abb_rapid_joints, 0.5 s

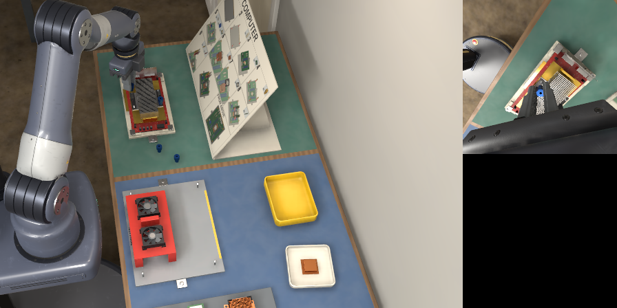R joints -60 42 82 0 56 -85, 301 421 896, 0 0 -100, 57 82 0, 14. Torso joints 484. Base. Camera 236 -845 2269, 17 57 -80, 98 -21 6
MoveAbsJ [-60.2,41.9,81.8,-0.2,56.3,-84.7], vmax, fine, tool0;
g_MoveTo 14.3;
Set_torso [484.5];
Set_base [0.0,0.0,0.0];

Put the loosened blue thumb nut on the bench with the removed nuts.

MoveAbsJ [-50.9,32.9,95.0,0.0,52.1,-71.0], vmax, fine, tool0;
g_MoveTo 9.6;
